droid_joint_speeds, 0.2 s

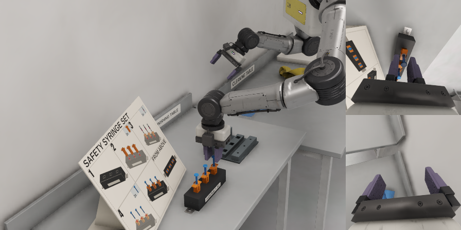R joints -28 17 -9 140 -3 -68 148, 314 -238 151, 67 0 -74, 58 -62 52, 94. L joints 40 59 -63 92 -115 74 -93, 471 410 109, 0 0 -100, -83 55 0, 22. Torso joints 561. Base. Camera 682 1614 837, -7 -90 -43, -99 10 -5

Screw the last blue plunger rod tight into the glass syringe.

[0.01, 0.00, 0.00, 0.00, 0.00, 0.00, 0.00, 0.00, -0.03, -0.02, 0.05, -0.02, 0.00, 0.03, 0.49, 0.76, 0.000, 0.000, 0.000, 0.00]
